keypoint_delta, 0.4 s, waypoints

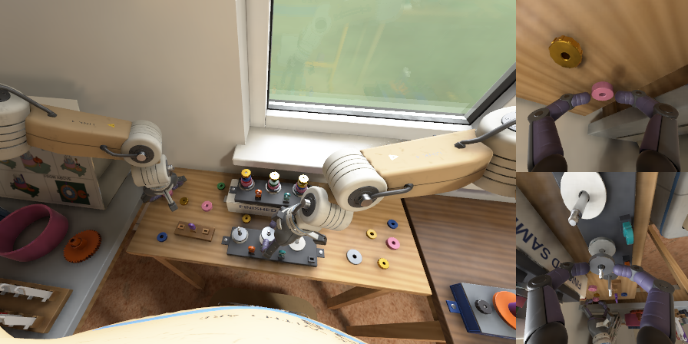R 26 532 203, -38 91 16, -39 0 -92, 32, tips 0 -25 131, 0 23 131. L -296 577 362, -25 91 33, -80 0 -61, 33, tips 0 26 129, 0 -24 130. Base. Camera 584, 0 79 61, 100 0 0

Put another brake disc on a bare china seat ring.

R501527499495499487507499515t500520488i500471482 L500501500495500496506500504t500502501i500495501 B500500500
